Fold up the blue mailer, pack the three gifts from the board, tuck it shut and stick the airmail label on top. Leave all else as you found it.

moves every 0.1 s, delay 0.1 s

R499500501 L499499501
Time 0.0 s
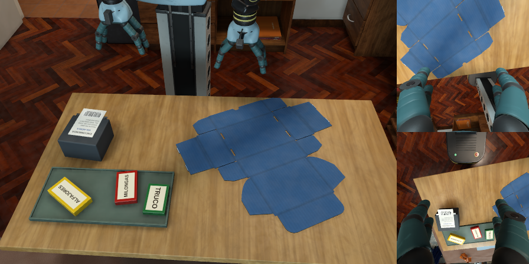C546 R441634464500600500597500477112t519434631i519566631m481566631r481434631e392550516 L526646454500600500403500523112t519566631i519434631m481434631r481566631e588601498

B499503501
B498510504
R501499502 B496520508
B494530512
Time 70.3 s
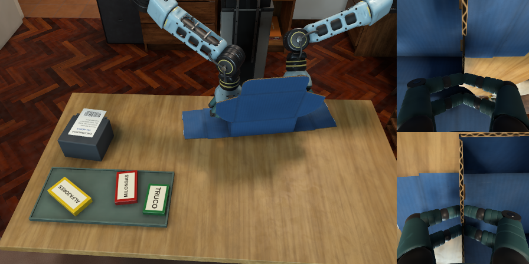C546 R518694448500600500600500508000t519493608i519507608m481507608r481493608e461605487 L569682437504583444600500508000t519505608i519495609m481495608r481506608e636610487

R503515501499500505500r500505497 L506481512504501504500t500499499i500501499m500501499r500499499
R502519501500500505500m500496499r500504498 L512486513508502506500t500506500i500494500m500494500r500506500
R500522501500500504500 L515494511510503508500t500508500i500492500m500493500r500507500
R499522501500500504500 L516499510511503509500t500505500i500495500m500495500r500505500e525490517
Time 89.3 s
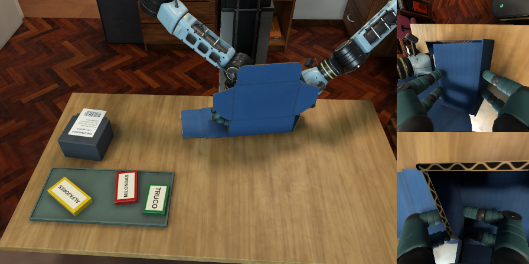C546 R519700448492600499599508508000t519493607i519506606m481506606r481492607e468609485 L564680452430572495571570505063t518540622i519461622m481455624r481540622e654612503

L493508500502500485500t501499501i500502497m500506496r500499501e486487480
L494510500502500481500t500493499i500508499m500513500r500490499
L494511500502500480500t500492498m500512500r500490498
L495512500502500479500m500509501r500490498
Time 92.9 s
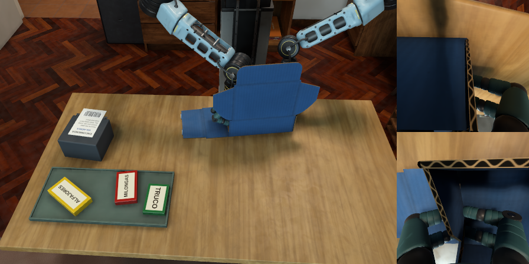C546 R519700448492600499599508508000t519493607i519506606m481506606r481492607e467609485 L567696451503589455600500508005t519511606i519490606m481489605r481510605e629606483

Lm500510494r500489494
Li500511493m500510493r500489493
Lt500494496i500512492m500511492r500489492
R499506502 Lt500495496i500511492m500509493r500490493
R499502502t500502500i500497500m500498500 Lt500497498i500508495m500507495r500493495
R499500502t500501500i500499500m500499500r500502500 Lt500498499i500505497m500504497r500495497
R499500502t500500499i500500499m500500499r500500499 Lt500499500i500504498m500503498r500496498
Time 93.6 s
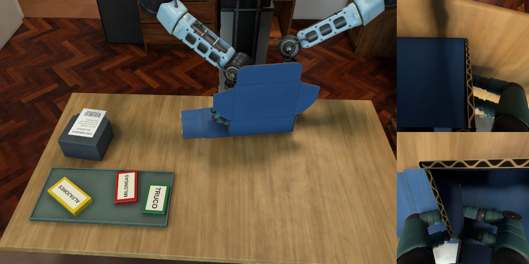C546 R519700448492600499599508508000t519492608i519507606m481506606r481492607e467609485 L567696451503589455600500508003t519510606i519490607m481490606r481509606e629606483

Rt500498499i500502499m500502499r500498499 Li500503498m500502498r500497498
Rt500496499i500504499m500504499r500496499 Lt500499500i500502499m500502499
Rt500493500i500507501m500507501r500493500 Lm500502499r500498499
Rt500493501i500507502m500508502r500492501 Lt500500499i500501499m500501499
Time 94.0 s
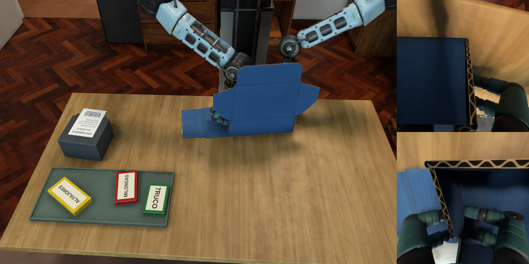C546 R519700448492600499599508508002t519490607i519509606m481508606r481490607e467608485 L567696451503589455600500508005t519511607i519489608m481489607r481510606e629606483

Rt500496502m500506503r500495502
Ri500503502r500499501
R499492501500500499500t500497501i500504501m500504501r500498501 Li500501499
R498478501500500498500i500503501m500503501 Lm500501499
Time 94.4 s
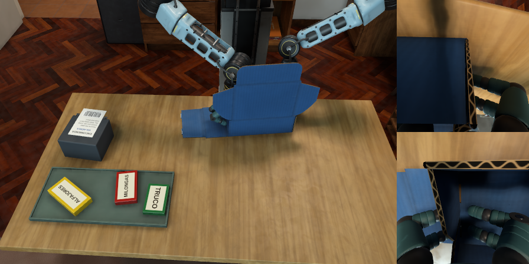C546 R519700448492600499599508508015t519484609i519515608m481515608r481483608e467608485 L567696451503589455600500508006t519511607i519489608m481488607r481510607e629606483

R496465501501500496500t500495500i500505501m500505501r500495501e483481502 L500502502
R495456501501500495500e478476504 L500506502
R490456500501500491500t500495500i500506500m500506500r500494500e470479509 L500510502t500500501
R480463499501501487500r500496500e459486517 L500514501i500501500r500499499
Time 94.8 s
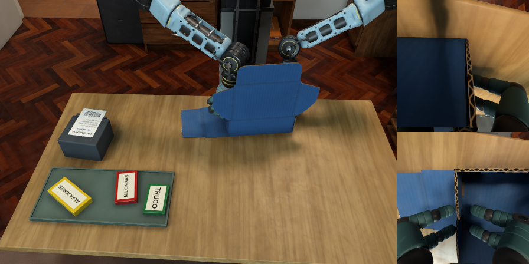C546 R518690448496600500600504508023t519480609i519519609m481519609r481480609e462603486 L567697451503589455600500508006t519511607i519489607m481488607r481510606e629606483

R464475497502501481500t500496501i500505501m500505501r500495501e447494528 L500515501m500501500
R449488496504500474500r500497501e441505539 Li500502499r500500501
R439503493504500472500t500497502i500503502m500503502r500497502e445515545
R435519493503500474500t500498501e459520540
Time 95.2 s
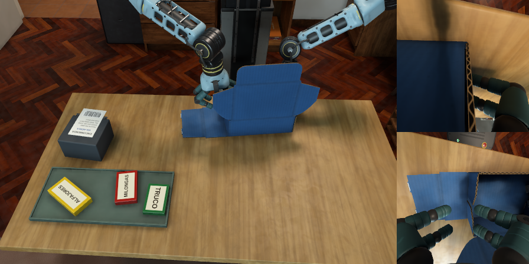C546 R508679448517599501598483507033t519475610i519524610m481525610r481475610e445600495 L567698451502590457600502507007t519512608i519489608m481488607r481511606e629606483

R442531494501500481500 L501509500
R455536495 L501504500
R471531497500500496500 L501502499
R485518499
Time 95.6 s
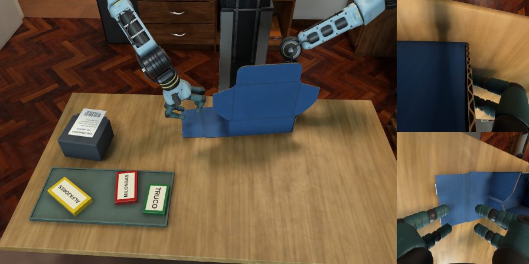C546 R488688446542591503590458507036t519473611i519526611m481526611r481474611e434607507 L567698452501591458600502507007t519512608i519489607m481488607r481511607e630606483

R495507501 L501502500
hold
hold
hold
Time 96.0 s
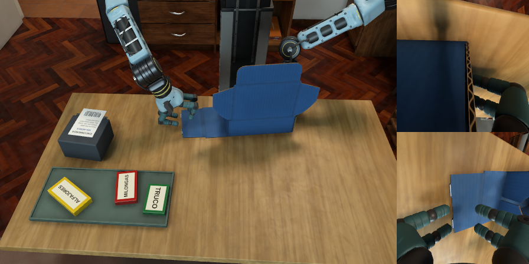C546 R484693446543590503590457507036t519473611i519526611m481526611r481474611e434609508 L567697451502590457600501507007t519512608i519489608m481488607r481511608e629606483

hold
hold
R501499501
Lr500498499
hold
R501500501
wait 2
R501505501 L500505500
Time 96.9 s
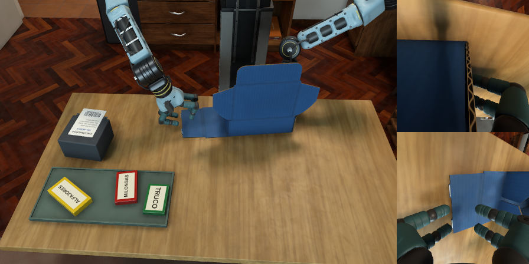C546 R484693446543590503590457507036t519473611i519526611m481526611r481474611e434609508 L567697451502590457600501507007t519512608i519489608m481488607r481511608e629606483

R502510501 L500507499
R502514501
R502514501500501500500 Lr500499499
R502510501 L501507499497500498500
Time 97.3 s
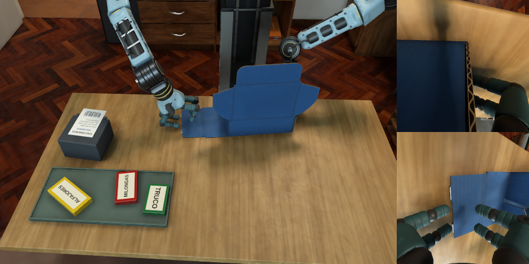C546 R485696446543590503590457507036t519473611i519526611m481526611r481474611e435610507 L567697451502590457600501507007t519512608i519489608m481488607r481511607e629606483

R502505501
R508501501
R514501501
R513501501
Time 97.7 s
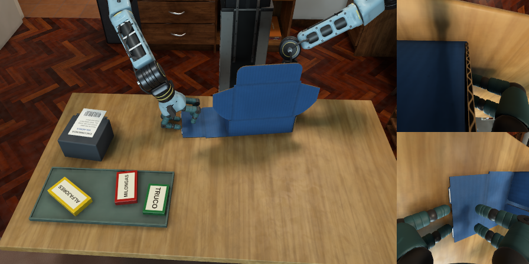C546 R486698447543590503590457506036t519474610i519526611m481526611r481474610e436611507 L567697451502590457600501507007t519512608i519489608m481488607r481511607e629606483

R508500501
R507494501
R509486501
R511478501e496489501
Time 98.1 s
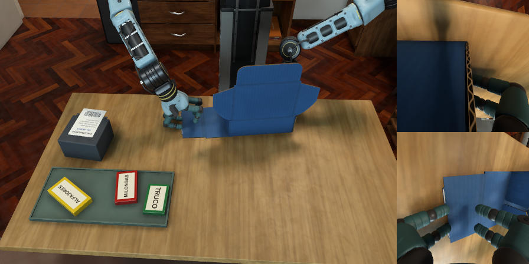C546 R487697447542591503590458506037t519473611i519526611m481526611r481472612e436611506 L567697451502590457600501506007t519512608i519489607m481488607r481511607e629606483

R512475502500500500500e496487500
R507485501500500503500t500502499i500498499m500498499r500503499e499490498
R499499501500500507500t500504499i500495498m500495498r500506498e502494496
R492509500499500510500
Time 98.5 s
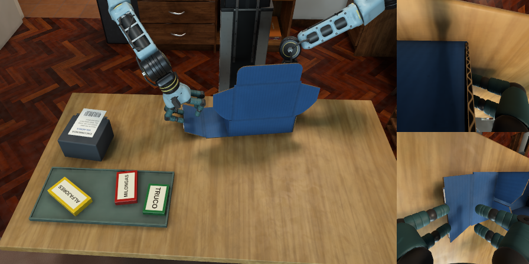C546 R489690447540592503591460506036t519473611i519526611m481526611r481472612e435607506 L567697451502590457600501506007t519512608i519489607m481488607r481512607e630606483

R488511499499500510500t500503498r500505498
R491508499499500507500t500502498i500498498m500498498
Rt500497500i500505501m500504501r500497500
Rt500497501i500505502m500505502
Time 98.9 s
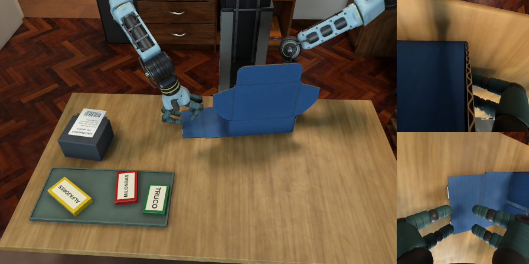C546 R485694447530595502595470506028t519477609i519521609m481522609r481477610e436607505 L567697451502590457600501507007t519512608i519489608m481488607r481511607e629606483

R500500500
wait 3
R500500500
hold
hold
R500511499500500502500
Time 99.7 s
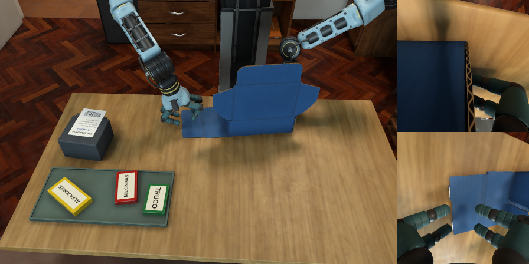C546 R485694446530595502595470506036t519474611i519526611m481526611r481474611e436607505 L567697451502590457600501507007t519512608i519489608m481488607r481511607e629606483

R500519499500500504500
R501518500
R501510500
R507503501
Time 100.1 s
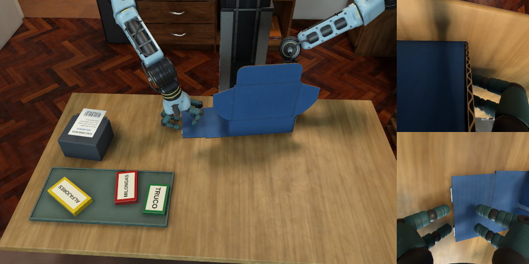C546 R485699446527596502596473506036t519474611i519526611m481526611r481474611e437609503 L567697451502590457600501506007t519512608i519489608m481488607r481511607e629606483

R512501501
R511501501
Rt500499501r500499501
R504499501500499496500
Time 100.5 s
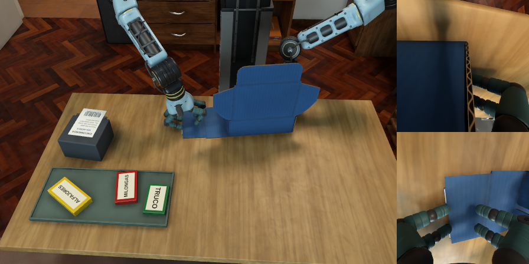C546 R487699446526597502596474506036t519474611i519526611m481526611r481474611e438609503 L567697451502590457600501507007t519512608i519489607m481488607r481511607e629606483

R504496501500499492500
R504495501501500489500
R504494500501500488500
R504493500501500487500
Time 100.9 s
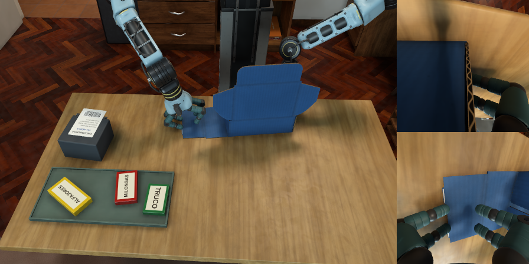C546 R488698446534594502594466506037t519473611i519526611m481526611r481472613e437610504 L567697451502590457600501506007t519512608i519489607m481488607r481511607e629606483

R505492500501500487500r500502498
R505491501501500486500t500501499
R506490501501500485500r500503497
R507489501501500484500
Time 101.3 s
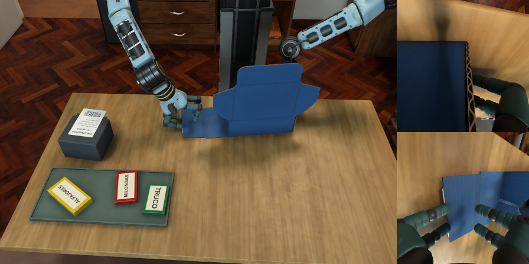C546 R488695446549587503587451506038t519472612i519526611m481526611r481471613e435611507 L567697451502590457600501506007t519512608i519489607m481489607r481512607e629606483

R508489501501500484500t500502499r500504497
R509488501501500484500t500502499r500503497
R510487501501500484500r500503497 Lt500499499
R511485502501500486500r500503497e499502502
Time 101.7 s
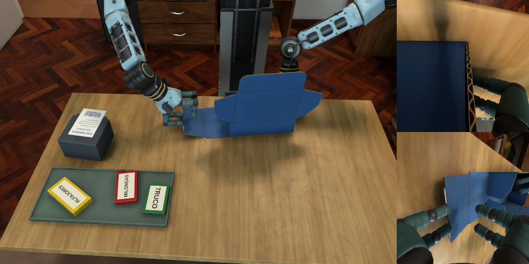C546 R488690446564577504577436505036t519474610i519526611m481526611r481473611e434614509 L567697451502590457600501506007t519512608i519489607m481489607r481512607e630606483

R513482502501500489500t500500501
R514480502501500493500t500499502
R515477502t500498502r500501499
R516476502500500497500t500497502
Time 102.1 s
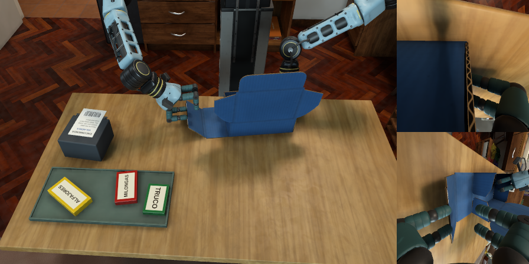C546 R491683447572569506569428505034t519476609i519526611m481526611r481475610e433613510 L567697451502590457600501506006t519512608i519489607m481489607r481512607e630606483

R516477502t500497502
R512484502t500497503r500501500
Rt500496503r500501500
Rr500501500
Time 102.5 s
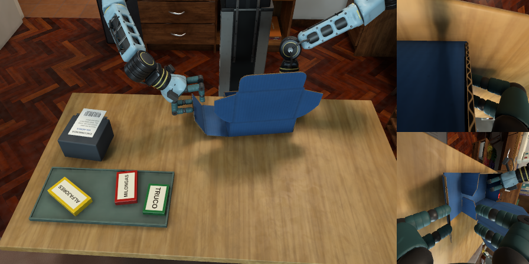C546 R496676447573568506568427505035t519475611i519526611m481526611r481474610e432611511 L567697451502590457600501506006t519512608i519489607m481489607r481512607e629606483

Rr500501500
R502500500t500497501r500501499
R502499500t500497501
R506494500500500497500
R511488500500500495500
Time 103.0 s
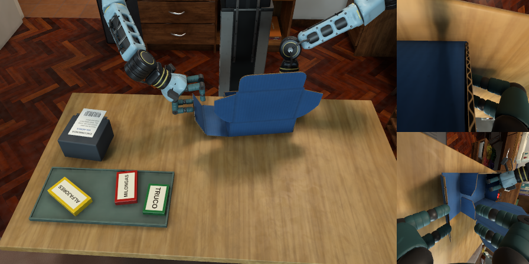C546 R496676447573568506568426505037t519473611i519526611m481526611r481473611e432611511 L567697451502590457600501506006t519512608i519489607m481489607r481512607e629606483

R515485501500500494500
R517484501500500495500
R518486501r500502498
R518487501t500498500
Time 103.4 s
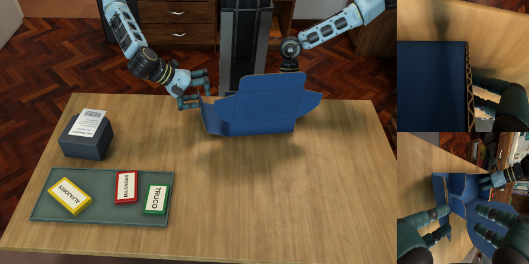C546 R501670447577563506563423504037t519473611i519526611m481526611r481473611e432611511 L567697451502590457600501506006t519512608i519489607m481489607r481512607e629606483

R513492501t500498500
hold
R503499500
hold
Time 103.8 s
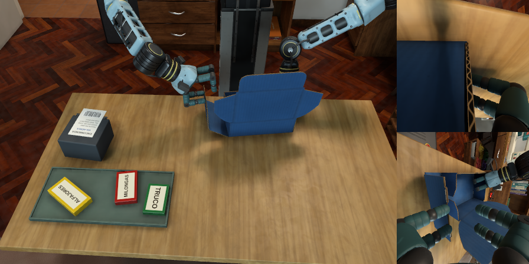C546 R505668447578563506563422504037t519473611i519526611m481526611r481474610e432610511 L567697451502590457600501506006t519512608i519489607m481489607r481512607e629606483

hold
R510496501r500500501
R520491502e503493493
R528490502500500502500e505493491
R530492502500500505500t500499500e507493489
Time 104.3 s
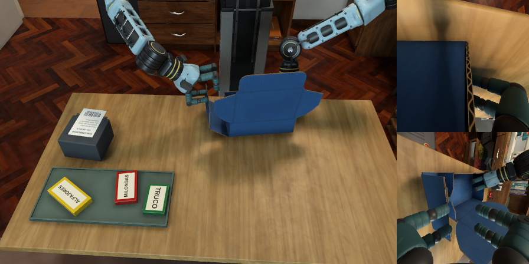C546 R508666448578563505563422504037t519473611i519526611m481526611r481474610e432610510 L567697451502590457600501506006t519512608i519489607m481489607r481512607e629606483

R532497503499500507500e511494485
R535502503499500508500r500499501
R537507503499500510500
R536512503499500511500t500499500
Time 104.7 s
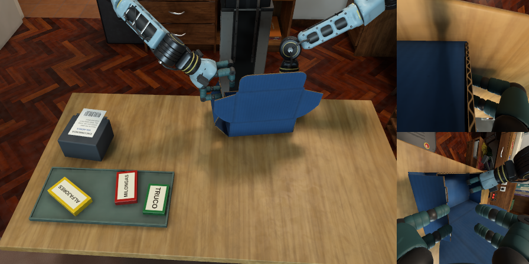C546 R519665448573568505568427505037t519473611i519526611m481526611r481474610e436607505 L567697451502590457600501507006t519512608i519489607m481489607r481512607e629606483

R533517503499500513500
R530522503498500515500
R525525503498500515500r500498501
R520525502498500514500
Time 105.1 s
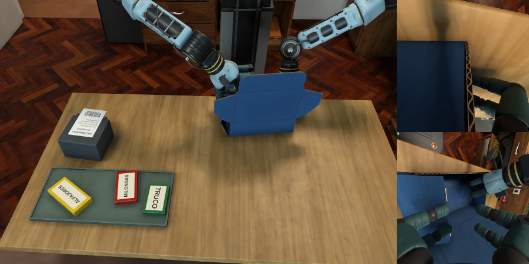C546 R531670449561579505579439505037t519473611i519526611m481526611r481474611e444605497 L567697451502590457600501507006t519512608i519489607m481489607r481512607e629606483

R512518501499500509500t500499500
R504507500
R493490499500501497500t500499500e492495504
R484475499501500491500t500499500e478494513
